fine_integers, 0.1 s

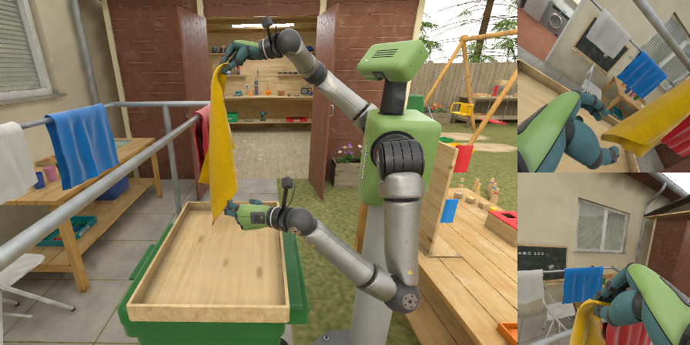R 587 106 1477, 68 30 -67, 72 -47 52, 0, tips 14 36 126, 25 50 125, 4 52 126, -10 43 56, -22 42 50. L 482 264 1080, 56 -81 -20, -82 -57 -1, 52, tips 15 -13 124, 24 -80 125, 6 -80 125, -10 -40 66, -22 -39 59. Camera 217 979 1473, 26 -90 -36, -96 -27 -1
58656,10629,147728,22750,15342,12033,31,1398,3567,12551,2516,4975,12548,396,5222,12576,-1025,4317,5596,-2189,4169,5043,48168,26448,107969,18215,-9630,14966,5167,1510,-1339,12417,2379,-8003,12532,610,-8007,12548,-1020,-4004,6612,-2167,-3889,5930

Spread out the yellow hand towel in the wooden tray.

58491,10532,147832,20911,17076,11733,0,1712,6104,11650,2100,3872,12164,542,4136,12026,-1040,4341,5587,-2148,4167,5042,48182,26436,107992,18220,-9632,14966,5177,1491,-1308,12421,2367,-8057,12560,607,-8002,12552,-1030,-4002,6559,-2107,-3904,5905
